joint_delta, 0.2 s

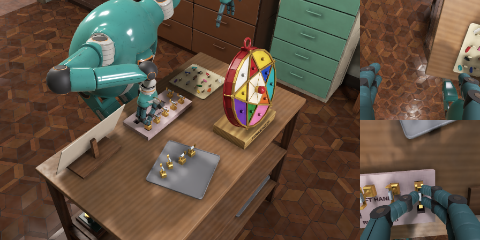R joints 122 104 -89 138 -78 83 -21, 357 -303 73, -3 -3 -100, -17 -98 4, 0, tips 0 -9 145, 12 8 146, -12 8 147. L joints 114 115 -60 122 -62 103 -51, 362 379 211, 1 0 -100, 0 -100 0, 126, tips 0 75 145, 12 -74 147, -12 -74 147. Torso joints 362. Base. Camera 994 -1187 1090, -35 64 -68, 87 50 2

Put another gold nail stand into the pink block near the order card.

R491499497502490491501499t500508496i500494497m500494497
